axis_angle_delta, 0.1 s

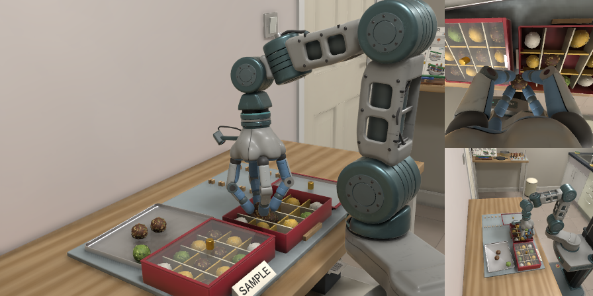R 419 -69 104, -11 11 -99, -71 -71 0, 27, tips 0 -22 157, 23 0 157, 0 24 157, -23 0 157. Base. Camera -88 697 520, 59 -75 -30, -80 -60 -5

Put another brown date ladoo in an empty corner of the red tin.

position: -2.7 -2.3 -1.3; rotation: 0.59 0.79 0.14 0.2; gripper: 1.2; thumb: 0.0 0.6 -0.2; index: -1.0 0.0 -0.4; middle: 0.0 -1.0 -0.3; ring: 1.0 0.0 -0.4
base: 0.0 0.0 0.0
